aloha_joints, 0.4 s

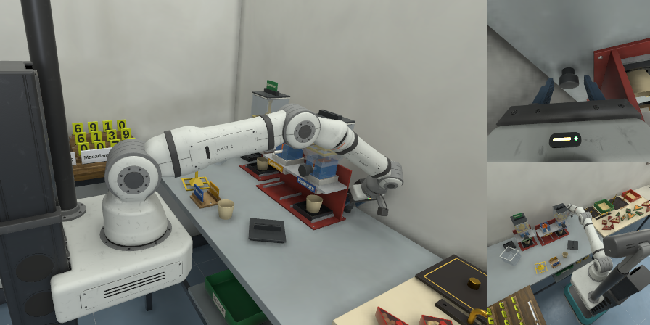R joints 14 71 50 42 67 68, 795 -39 33, 13 60 -79, -98 21 0, 60. Torso joints 454. Base. Camera -104 -694 585, 51 77 -38, 85 -52 7
[0.242, 1.241, 0.872, 0.735, 1.170, 1.195, 0.54, 0.454, 0.000, 0.000, 0.000]

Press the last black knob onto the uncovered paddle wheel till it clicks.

[0.231, 1.249, 0.877, 0.742, 1.152, 1.193, 0.54, 0.454, 0.000, 0.000, 0.000]
